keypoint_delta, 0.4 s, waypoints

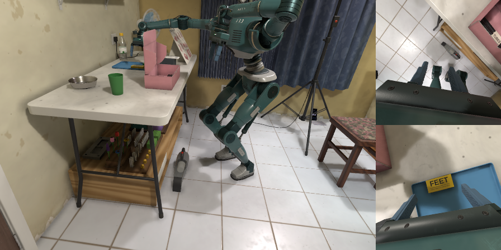R -346 316 1677, -9 88 -47, -98 -1 17, 110. L 138 214 1152, -20 98 -7, -37 -1 93, 50. Base. Camera 1153, 2 47 88, 100 -4 0

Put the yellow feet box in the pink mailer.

R486565461505501504503501495 L500500500
